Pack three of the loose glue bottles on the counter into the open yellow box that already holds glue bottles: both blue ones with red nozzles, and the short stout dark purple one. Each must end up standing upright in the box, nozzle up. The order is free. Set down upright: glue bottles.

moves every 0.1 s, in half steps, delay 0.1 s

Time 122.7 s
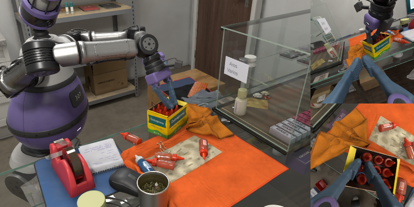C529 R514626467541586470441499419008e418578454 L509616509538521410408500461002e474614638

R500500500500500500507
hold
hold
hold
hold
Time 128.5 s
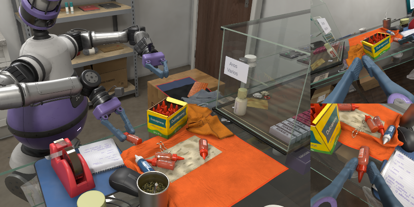C529 R478640444560563451437500422022e381597424 L508616510538521410408500461002e475614638

hold
hold
hold
R500484502
R500470502
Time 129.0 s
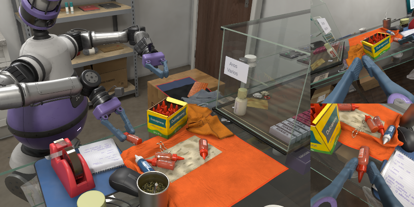C529 R478640444560563452437500422021e381597424 L508616510538521410408500461002e475614638

R500478500
hold
R500500498
hold
hold
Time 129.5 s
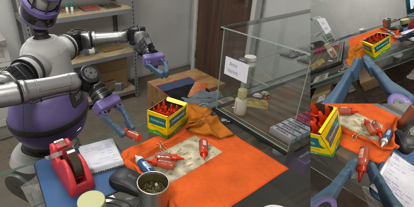C529 R478636444560563452437500422021e380596424 L508616510538521410408500461002e475614638

hold
hold
R500482500504502501500
R502466502509506504500
R502468502520510508500
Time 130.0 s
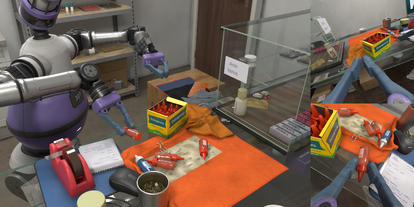C529 R478634444559565452436502423021e380595424 L508616509538521410408500461002e475614638

R502476500527514511500
R504480499531516510500
R504482501531518510500e515480511
R504486501531518512500
R506488501531518512500
